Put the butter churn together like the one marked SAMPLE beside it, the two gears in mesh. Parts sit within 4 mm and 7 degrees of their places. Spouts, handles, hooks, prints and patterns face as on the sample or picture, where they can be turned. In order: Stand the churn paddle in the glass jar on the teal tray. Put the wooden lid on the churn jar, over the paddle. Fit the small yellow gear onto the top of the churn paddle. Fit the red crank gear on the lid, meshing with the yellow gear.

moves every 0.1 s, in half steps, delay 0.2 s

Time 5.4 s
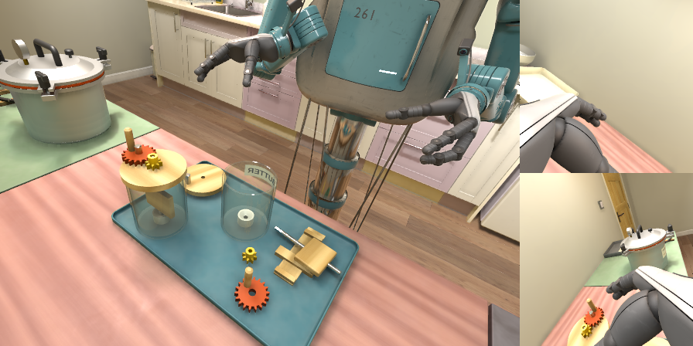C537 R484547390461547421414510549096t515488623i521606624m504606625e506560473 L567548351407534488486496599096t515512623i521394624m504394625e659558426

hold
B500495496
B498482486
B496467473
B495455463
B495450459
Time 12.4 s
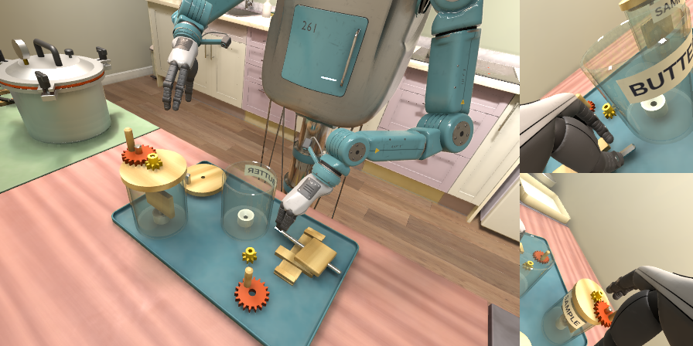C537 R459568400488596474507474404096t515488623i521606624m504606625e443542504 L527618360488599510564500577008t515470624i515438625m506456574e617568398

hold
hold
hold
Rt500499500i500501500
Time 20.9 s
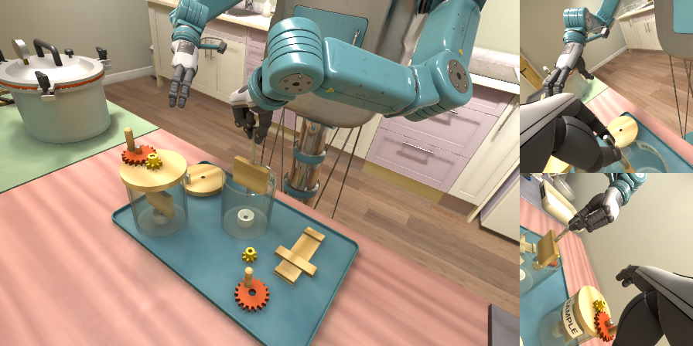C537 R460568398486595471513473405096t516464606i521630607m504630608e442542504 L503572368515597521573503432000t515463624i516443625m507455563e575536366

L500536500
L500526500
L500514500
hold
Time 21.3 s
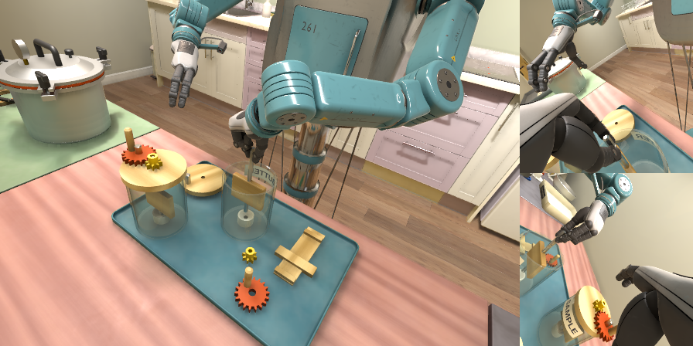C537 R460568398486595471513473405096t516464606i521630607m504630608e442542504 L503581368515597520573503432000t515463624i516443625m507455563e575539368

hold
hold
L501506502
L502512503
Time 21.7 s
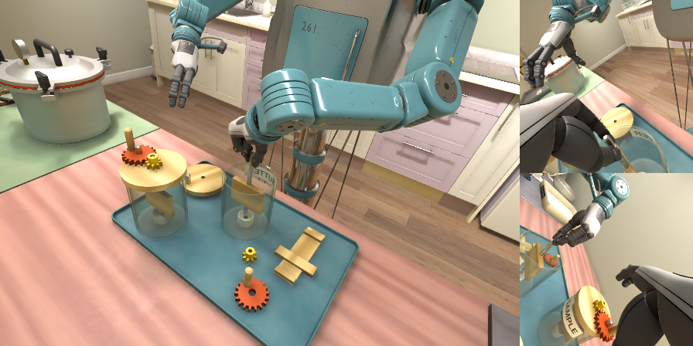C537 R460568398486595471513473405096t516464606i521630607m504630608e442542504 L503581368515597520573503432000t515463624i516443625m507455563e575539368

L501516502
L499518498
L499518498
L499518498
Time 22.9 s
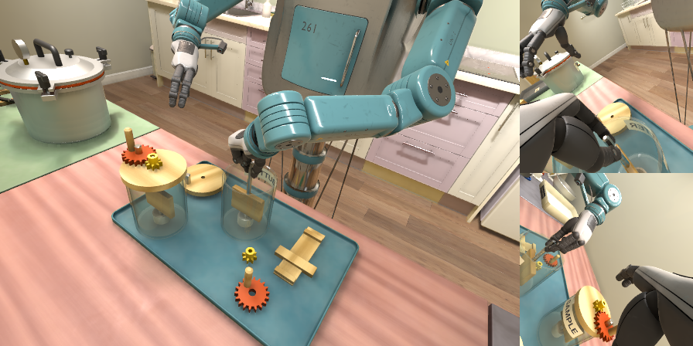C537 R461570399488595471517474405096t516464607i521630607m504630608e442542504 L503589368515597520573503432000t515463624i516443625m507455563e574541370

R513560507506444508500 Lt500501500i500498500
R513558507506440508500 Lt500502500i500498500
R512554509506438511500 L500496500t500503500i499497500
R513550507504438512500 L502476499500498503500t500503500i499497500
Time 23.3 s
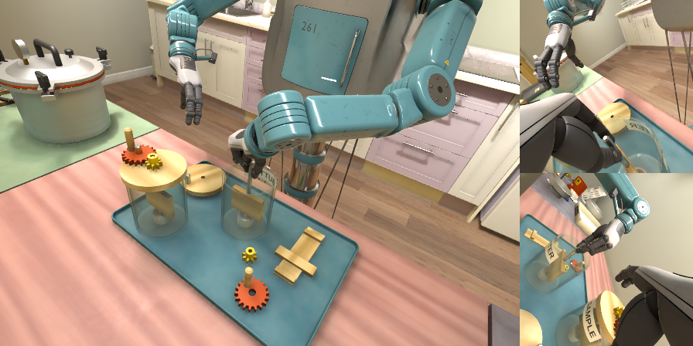C537 R463581400492596472547479414096t516465608i521629608m504629609e439538503 L503589368515597520573503432002t515465624i516441625m507455563e574541370

R512550506504436512500 L504452499498494504500t500503500m500500502
R515550506503436510500 L514440499495488509500m500501507
R514550505501436512500 L527442499491482512500m500501505
R513552507498438514500 L540456499493478513500m499501507
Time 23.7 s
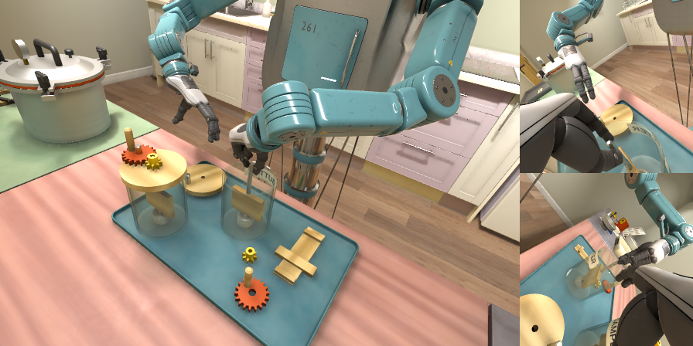C537 R466593402497596473584488448096t516465608i521629608m504629609e440539495 L504580368511598519576504435007t515468625i515437625m507455565e580541367

R513554507497438512500 L550472499491476515500m499500505
R512562509497440512500 L557490498490474516500m500500505e605520501
R511568507496444511500 L563504499487472515500
R509562505496460508500 L564514501485470517500m500500502
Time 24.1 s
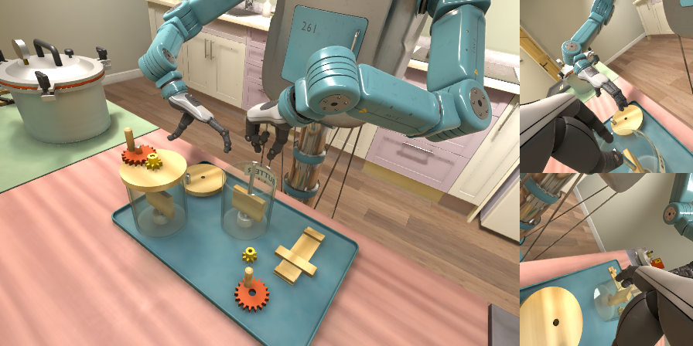C537 R469603403501596472599494485096t516465608i521629608m504629609e443543485 L512574367500599513584507447007t515469624i515437625m506456572e599545366

R508550504499478506500 L564522501484468515500
R502530503500492503500 L563526499483468514500
L563528499483470514500
L566530499481470512500
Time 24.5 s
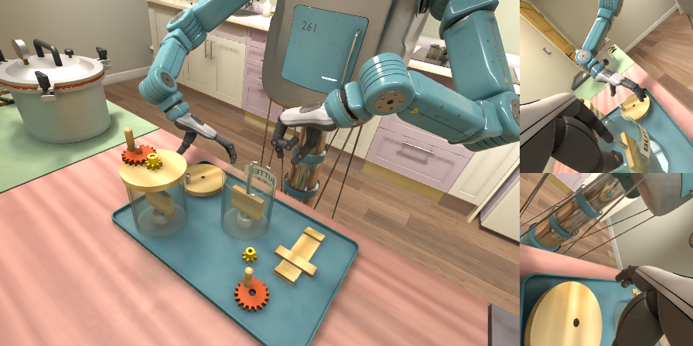C537 R471615404503596471600499510096t516465608i521629608m504629609e447547479 L525577366487599500593512466007t515469624i515437625m506456574e623549372

L568532500481472512500
L561528500485478510500
L548522500489486506500
L527514499
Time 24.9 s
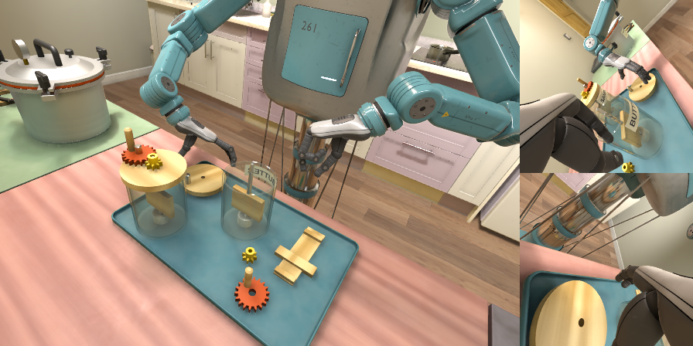C537 R470615404503595470600499510096t516465608i521629608m504629609e447547479 L540584365479596482597518485007t515469624i515437625m506456574e643547382

L509506498499498498500
hold
hold
hold
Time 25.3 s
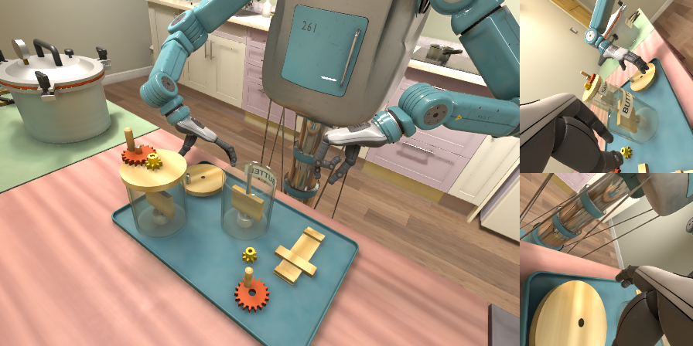C537 R470615404503595471600499509096t516465608i521629608m504629609e447547479 L543585365479596479597519488007t515469624i515437625m506456574e647545384

Lt500502500i500498500
Lt500509501i500489502m500499506
Lt500524502i500475502m499491530
Lt500535500i503465500m497464547
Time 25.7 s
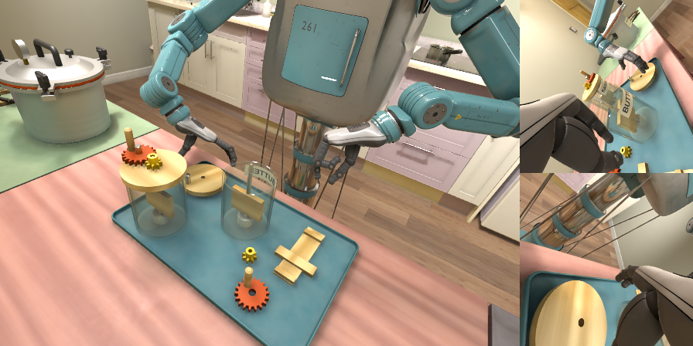C537 R470615404503595471600499509096t516465608i521629608m504629609e447547479 L543585365479596479598518488008t515470625i515436625m506456575e646545384

Lt501534497i503471497m498442541
Li503481496m499448520
Li504492498m500470504
Lt500504499m500488499
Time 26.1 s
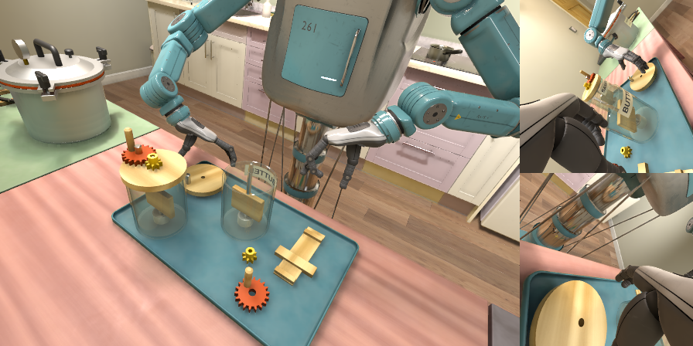C537 R470615404503595471600499509096t516465608i521629608m504629609e447547479 L543585365479596479598518488091t515508624i518400626m504405626e646545384

hold
hold
hold
R500514500
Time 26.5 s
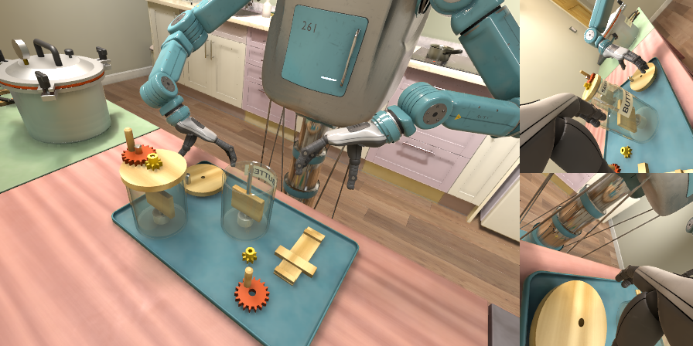C537 R470615404503595471600499509096t516465608i521629608m504629609e447547479 L543585365479596479598518488096t515512623i521394624m504394625e646545384

R499530498
R499542498
R500542500
R500536500500500503500
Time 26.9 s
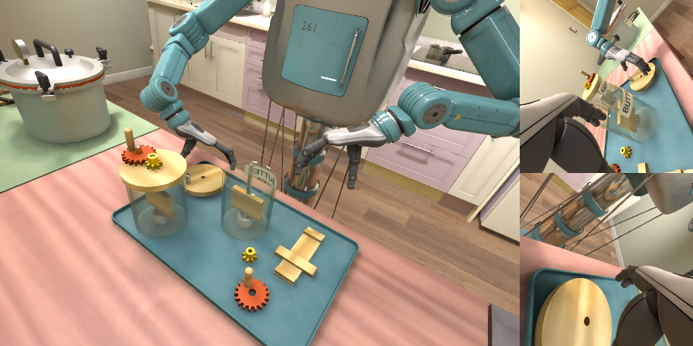C537 R470622404504596471600499510096t516465608i521629608m504629609e449549477 L543586365479596479598518488096t515512623i521394624m504393625e646545384

R500530500
R500522500
R500516500
R500510500
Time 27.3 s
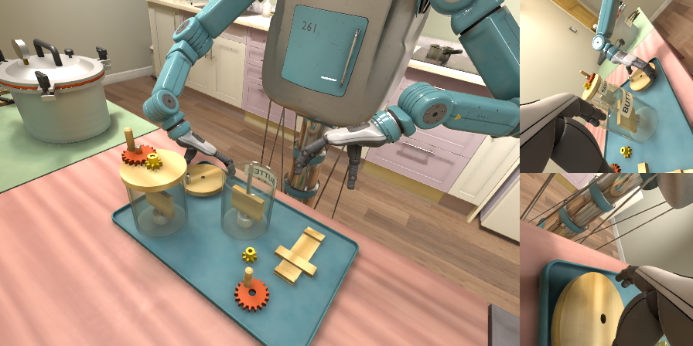C537 R470627404502596470600500510096t516465608i521629608m504629609e452551476 L543585365479596479598518488096t515512623i521394624m504393625e646545384

hold
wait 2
Rt500504504i500495504m500495504 Lt500490501i500505501m500507500
Lt500484501i500511501m500512500
Ri500495504m500495504 Lt500485501i500512501m500513501
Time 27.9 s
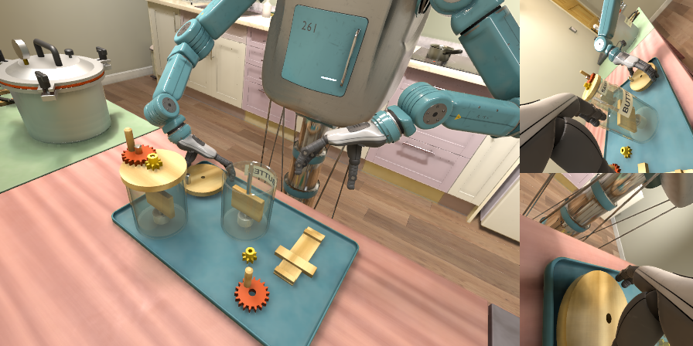C537 R470628404502596470600500510096t516466608i521628609m504628610e453551475 L543585365479596479598518488096t515510623i521396625m504395625e646545384

Rt500501501i500496504m500495504 Lt500487500i500512500m500513500
Rt500498498i500496504m500496504 Lt500487500i500511500m500512500
Ri500495504m500495504 Lt500486500i500511500m500512500
Ri500493505m500495504 Lt500487500i500511500m500512500
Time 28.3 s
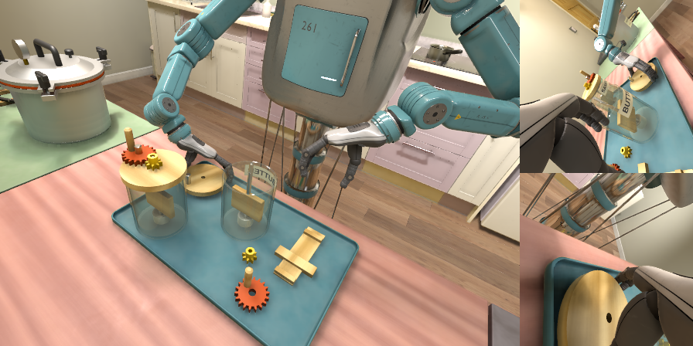C537 R470628404502596470600501510096t516468611i521622614m504622616e452551475 L543585365479596479598518488064t515491624i521412626m504412625e646545384

Ri500499501m500494504 Lt500490500i500511500m500512500
Ri500500499m500495503 Lt500497500i500512500m500511500
Rm500494504 Lt500496499i500504499m500502499
Rt500507504i500491504m500497500 Lt500501500i500502500m500501500
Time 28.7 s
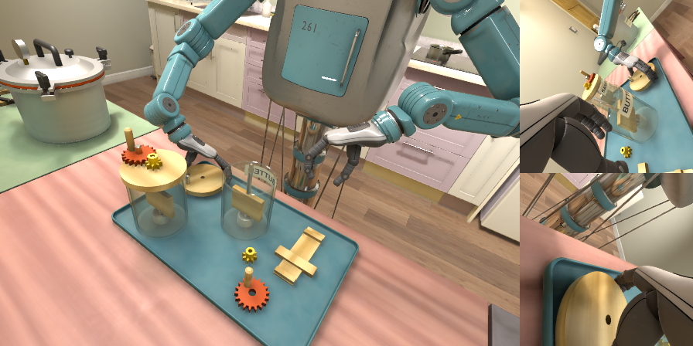C537 R470628404503596470600500510096t516466609i521619617m504617620e452551475 L543585365479596479598518488039t515479624i521424626m504425625e646545384

Rt500515509i500485507m500494501 Lt500499500i500502500m500501500
Rt500521512i500480508m500491501 Lt501491498i500510498m500506499
Ri499483506m500490501 Lt500499500i500502500m500502500
R500502500t501520509i499481506m500488502 Lt500495500i500503500m500501500
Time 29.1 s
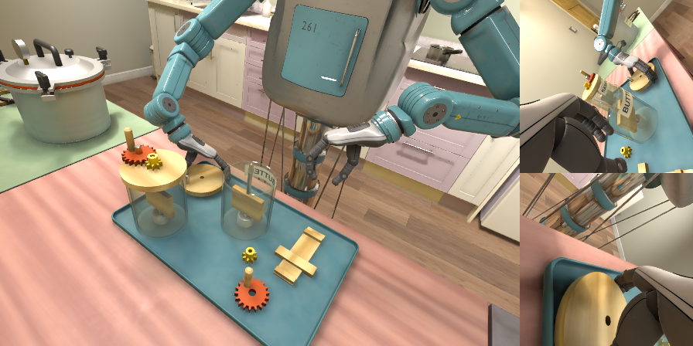C537 R470628404502595470600501509096t515470612i521615618m504614621e452551475 L543585365479596479598518488034t515478624i521429625m504428625e646545384

Rt501518508 Lt500489498i500506499m500503500
R501488502 Lt499502500i500498500m500500501
R501464502500504497500 Lt499505501
R502432499500514497500t498515506i499479507m501486503e466476532 Li500494501m500498500
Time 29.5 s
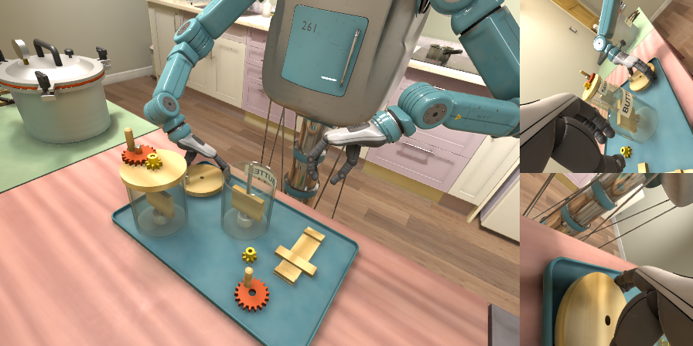C537 R470628404502595470600501509096t516473615i521616618m504615620e452551476 L543586365479596479598518488019t516468623i521436624m504432625e646545384

R503408500499526498500e457466546
R503400500499534498500t496514505
R503404500500538500500
R504414499502540499500
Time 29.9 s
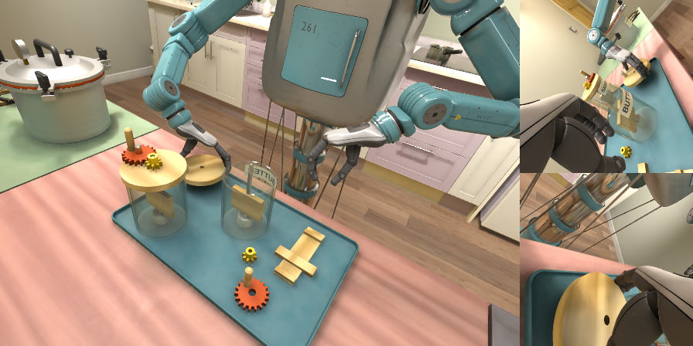C537 R470610404497595470600501493096t517473616i521616618m504615621e444545484 L543585365479596479598518488030t515476624i521430625m504430625e646545384

R508420494500540497500t496512505m501485503
R511426489499540498500
R516432482500540500500
R523438474500540500500t497512504m501485503
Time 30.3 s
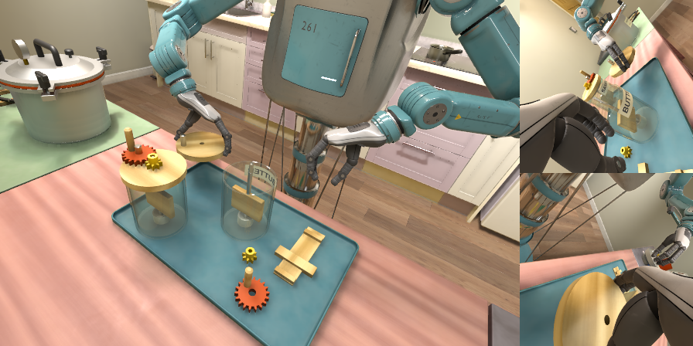C537 R471595403490595472595500468096t516473616i522616618m504615621e440539491 L543586365479596479598518488030t515476624i521430625m504430625e646545384

R531446468500540500500
R539456462500540497500t497511504i499478507
R544464453500540497500
R547474450500540500500t496509503i499479507m501483503
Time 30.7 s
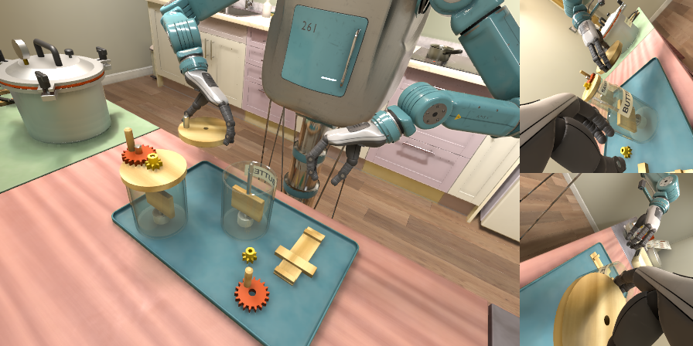C537 R477582397482595476580500440096t517474616i522616618m504615621e440539487 L543586365480596479598518488030t515476624i521430625m504430625e646545384

R552482446500540500500
R556486441500540500500i498477507
R557488437500540500500
R561490432500538500500
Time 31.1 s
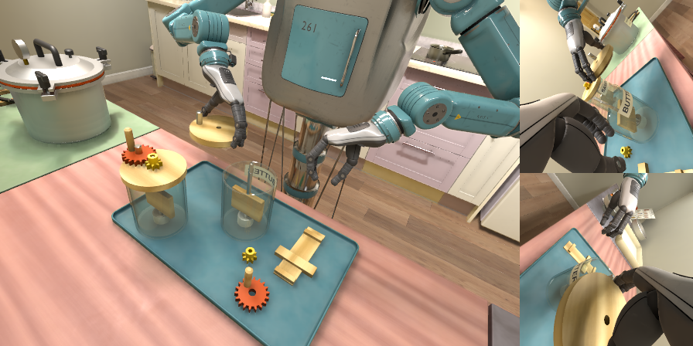C537 R486578387476596482562500421096t516474616i522616618m504615621e448545473 L543585365480596479598518488030t515476624i521430625m504430625e646545384

R567494427498536501500
R562500436498528501500
R545508454
R523510474500504500500
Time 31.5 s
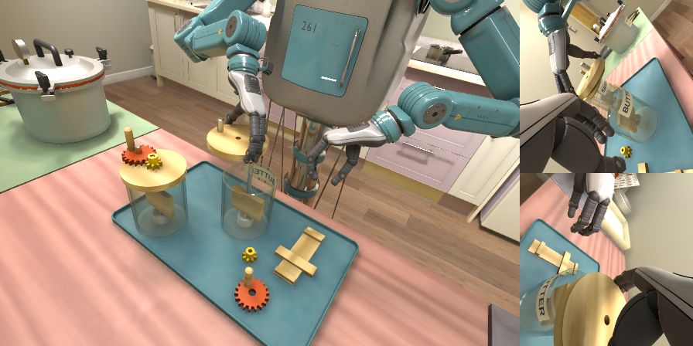C537 R499576373472595489539501408096t517474616i522616618m504615621e462548455 L543585365480596479598518488030t515476624i521430625m504430625e646545384

Rm501482503
hold
hold
hold
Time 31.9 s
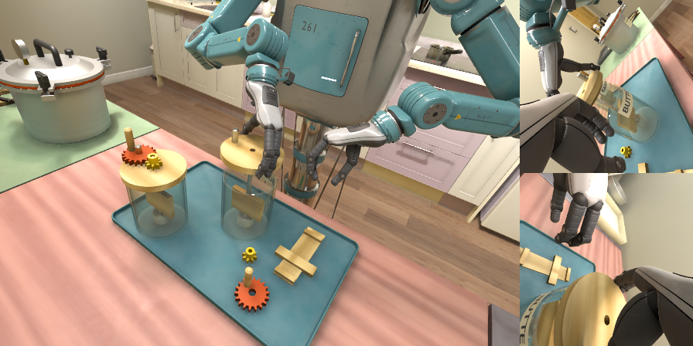C537 R503578368472595490535501406096t517474616i522616618m504615621e466549452 L543585365479596479598518488030t515476624i521430625m504430625e646545384

R502512499
R502522499502500499500
R502528499
R502530499502500499500i499476507m501481503
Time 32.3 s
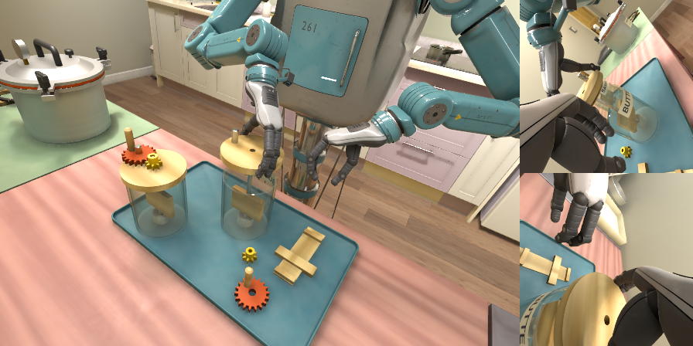C537 R503579368472595490535501406096t517474616i522616618m504615621e466549452 L543585365479596479598518488030t515476624i521430625m504430625e646545384

R502532499
R500528500
R500526500
R498524501
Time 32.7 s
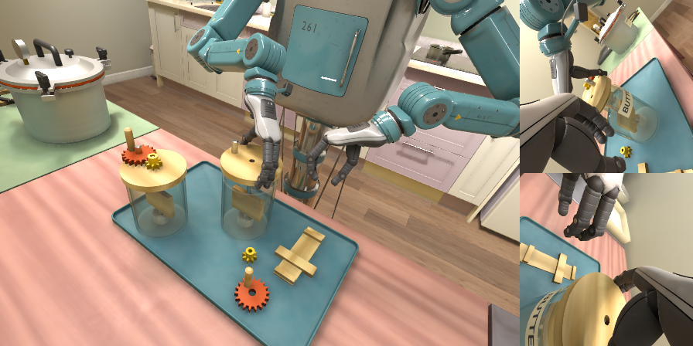C537 R503586368473596491535501406096t517474616i522616618m504615621e467551453 L543586365479596479598518488030t515476624i521430625m504430625e646545384

R501522502
R500516500
R500508500
hold
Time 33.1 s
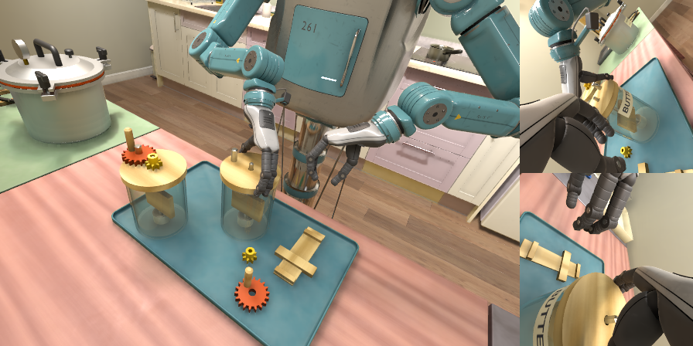C537 R503591368472596491535502406096t516474616i522616618m504615621e468553455 L543585365479596479598518488030t515476624i521430625m504430625e646545384

hold
Rt497505502i499488504m501491502
Rt501500500i500500501m500500501
Rt498499499i500501499m500501499
Rt500498498i500500499m500501498
Rt497498498i500500499m500501498
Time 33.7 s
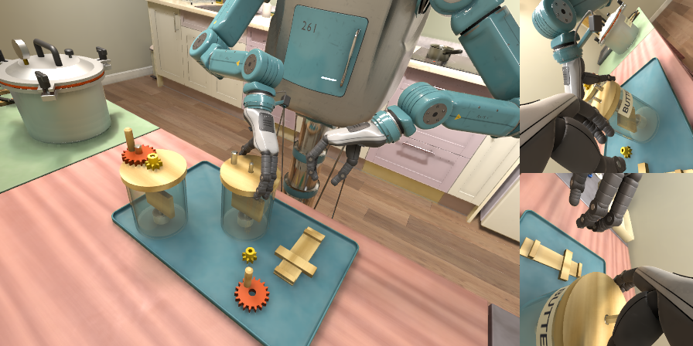C537 R503591368472596491535502406096t516472615i522619617m504617620e468553455 L543585365479596479598518488030t515476624i521430625m504430625e646545384

Rt499497498i500501499m500502498
Rt500493493i499508494m500509492
R500496500t501492492i499510492m500512490 L498502497
R497482502t501496495i499508493m500509492 L482506484
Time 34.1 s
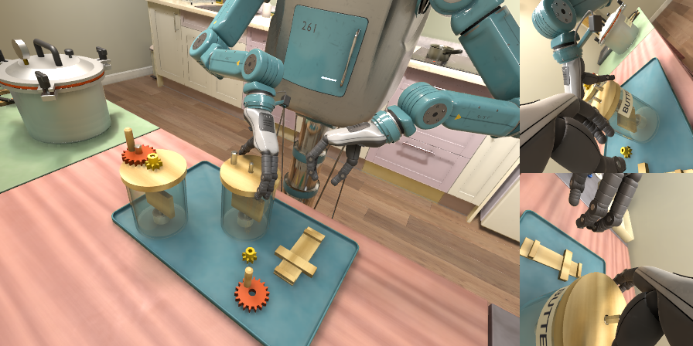C537 R503591368472596491535501406096t515468612i522621615m504621617e468553455 L543585365479596479598518488030t515476624i521430625m504430625e646545384

R492466506t500500499i500503497 L464512467503500498500
R478462514499500498500e471486508 L444518448508498497500
R464466523495498497500 L429522431509498495500
R447476536493498495500 L422524424511500494500
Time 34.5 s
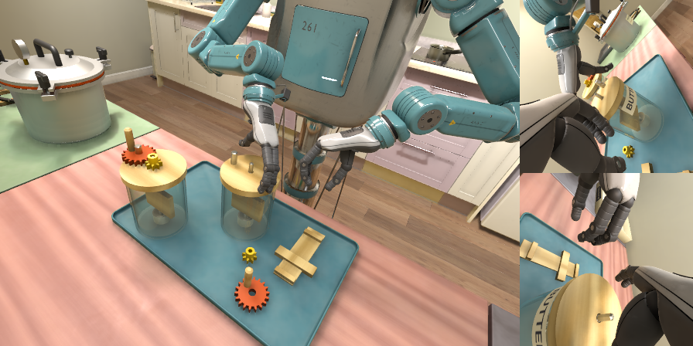C537 R501585370473596490535500406096t515465607i522629608m504630609e465551455 L535589357481597483598517489030t515476624i521430625m504430625e638549381

R436486545492498493500 L421524425512500493500
R424496555491498492500 L423526431512498493500
R413504561488496491500 L429530439511498494500
R408510564487496490500 L440536453509500495500
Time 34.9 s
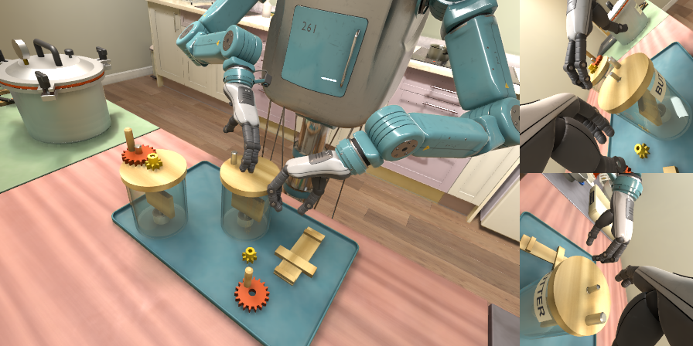C537 R487582380478596483537492407096t515465607i522629608m504630609e454550469 L518594342486599491599513491030t515476624i521430625m504430625e616552373

R408512564487496490500 L451540467506500495500
R414512562488498491500 L465544487506498495500
R419512559489498493500 L475550504505498496500
R436510545493498495500 L484562522506498498500
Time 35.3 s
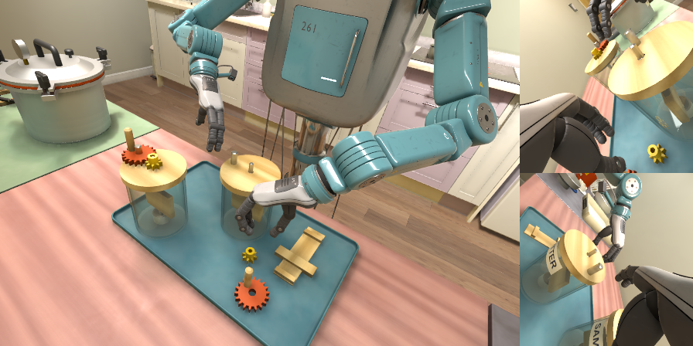C537 R468585393485595474538481410096t515465607i522629608m504630609e443545493 L509603337489599497599510491030t515476624i521430625m504430625e599551371

R453506531 L492568532506498498500
R477504516499500498500 L497564528
L498548517502500499500
L499528508
